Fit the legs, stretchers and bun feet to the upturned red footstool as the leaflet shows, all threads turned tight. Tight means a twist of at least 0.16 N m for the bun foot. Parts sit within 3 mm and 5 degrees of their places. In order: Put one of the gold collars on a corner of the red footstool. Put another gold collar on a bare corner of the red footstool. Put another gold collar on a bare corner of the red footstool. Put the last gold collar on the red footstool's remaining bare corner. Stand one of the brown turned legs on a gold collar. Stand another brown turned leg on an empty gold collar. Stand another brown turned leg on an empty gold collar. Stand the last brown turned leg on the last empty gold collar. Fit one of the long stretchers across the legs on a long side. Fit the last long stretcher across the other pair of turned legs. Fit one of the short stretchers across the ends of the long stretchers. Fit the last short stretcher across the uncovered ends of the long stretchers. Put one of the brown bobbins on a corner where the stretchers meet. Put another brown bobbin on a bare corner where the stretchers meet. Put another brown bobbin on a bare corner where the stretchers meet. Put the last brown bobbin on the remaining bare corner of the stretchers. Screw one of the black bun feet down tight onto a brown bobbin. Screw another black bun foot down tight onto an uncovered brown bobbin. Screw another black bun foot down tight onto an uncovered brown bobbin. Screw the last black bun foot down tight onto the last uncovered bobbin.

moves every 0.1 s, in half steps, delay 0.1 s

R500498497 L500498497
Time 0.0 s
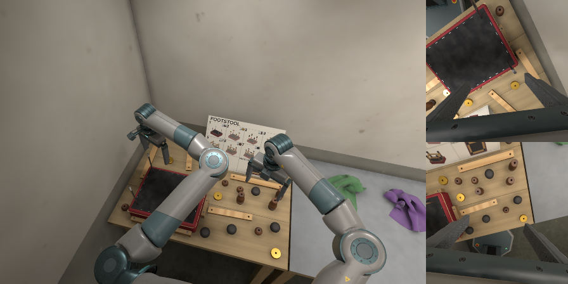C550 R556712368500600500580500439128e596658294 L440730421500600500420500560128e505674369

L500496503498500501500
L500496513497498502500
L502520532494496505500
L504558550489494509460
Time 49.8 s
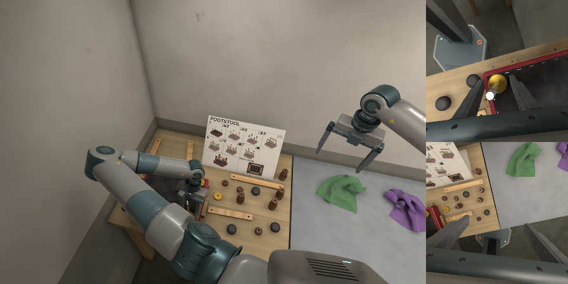C550 R613667371500600500582500442128e656613299 L480763362488595470407500536060e413663362

L502360499500494500500
L503358500500490500500
L504358502498486501500
L508360504498478501500
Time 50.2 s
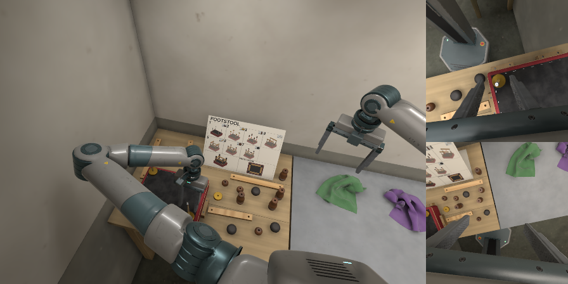C550 R613667371500600500582500442128e656613299 L480740363490595470406500533060e409654358

L511370507498470501500e490486487
L514402512498462501500e492496493
L517440515497456500503
L518478516497454500500
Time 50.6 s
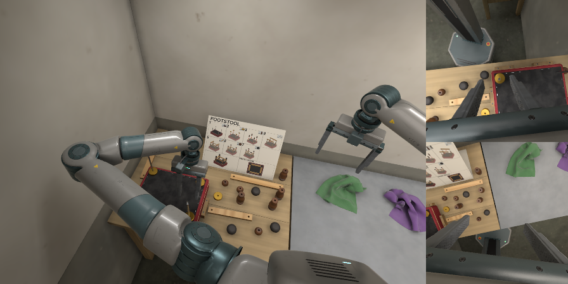C550 R613667371500600500582500442128e656613299 L482718364494595469402500518060e406650354

L519502518499452498500
L519514518500452500500
L519518518500450500500
L519518518500452500500
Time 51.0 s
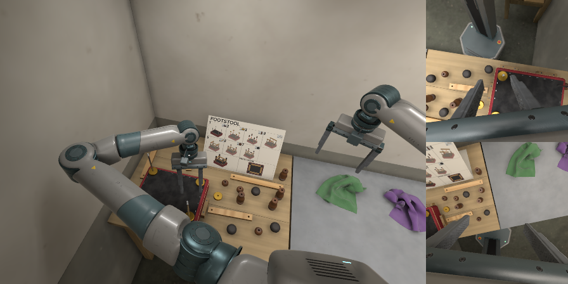C550 R613667371500600500582500442128e656613299 L485717368503595467401500490063e406649353

L519518518500452500500
L518520519502452499500
L518520519502452499500
L518520519503450500500
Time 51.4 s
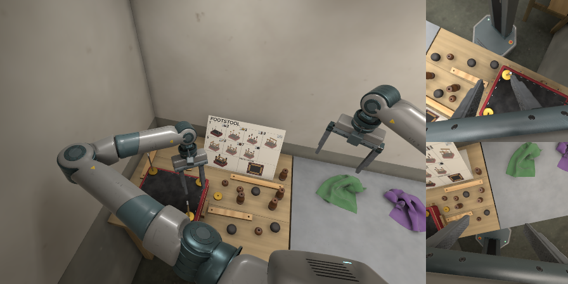C550 R613667371500600500582500442128e656613299 L488721371512594469408500462063e405649352

L519518521501452502500
L519518521500452500500
L517518522502452499500
L516518520502452499500
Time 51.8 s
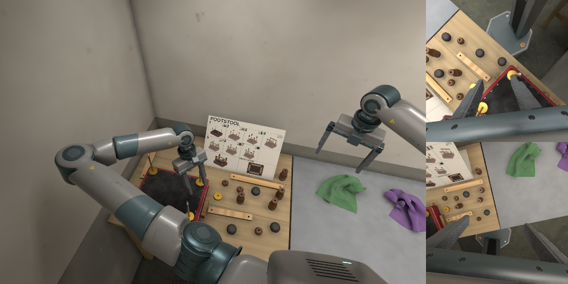C550 R613667371500600500582500442128e656613299 L491724375520595474422499437063e404648351

L516518520502452499500
L516518520500452500500
L517520522500452500500
L517520522502452499500
